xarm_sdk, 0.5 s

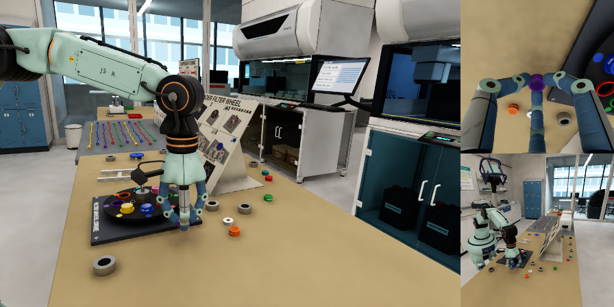R 641 -109 43, 1 0 -100, -17 99 0, 19, tips 0 -18 146, 15 9 146, -15 8 146. Base. Camera 705 -611 328, 5 96 -27, 100 -4 4
arm.set_servo_cartesian([641.4, -109.1, 43.3, 179.9, 0.4, -170.2])
arm.set_gripper_position(113)
arm.move_thumb(0.0, -18.1, 146.0)
arm.move_index(15.0, 8.9, 145.8)
arm.move_middle(-14.6, 8.1, 145.8)
base.move(0.0, 0.0, 0.0)

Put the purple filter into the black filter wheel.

arm.set_servo_cartesian([542.7, -53.8, 95.6, 179.9, 0.3, -160.1])
arm.set_gripper_position(25)
arm.move_thumb(0.0, -8.8, 141.7)
arm.move_index(3.0, 1.9, 139.9)
arm.move_middle(-2.7, 2.1, 139.8)
